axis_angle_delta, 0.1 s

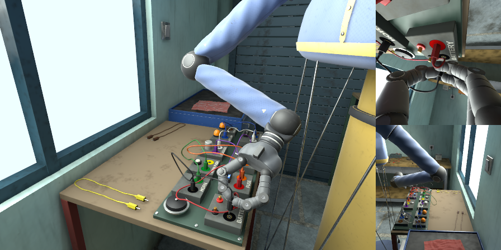R 446 142 74, 66 42 -63, -64 75 -17, 0, tips 0 -10 159, 15 0 158, -15 18 162. Base. Camera 600 581 453, -10 -93 -36, -99 10 1

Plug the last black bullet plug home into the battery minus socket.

position: 0.0 -0.1 0.0; rotation: -0.74 0.54 -0.41 0.3; thumb: 0.0 1.1 -0.7; index: 0.0 -0.3 -0.2; middle: 0.0 -1.4 -0.7
base: 0.0 0.0 0.0
